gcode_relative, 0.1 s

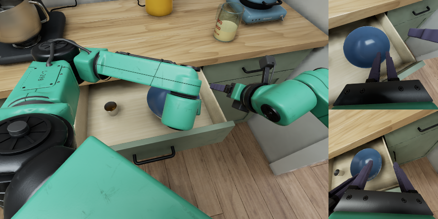R 497 55 958, 52 51 -69, 41 -86 -32, 62. L 422 136 917, 65 14 -74, 36 -92 14, 13. Camera 112 38 1364, 45 29 -84, 54 -84 0

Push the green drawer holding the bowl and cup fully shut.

T1 G91 G1 X1.4 Y-12.6 Z11.7 A0.0 B0.0 C0.0 S65.2
T2 G91 G1 X-11.0 Y-20.9 Z0.2 A1.0 B0.1 C-0.2 S9.7
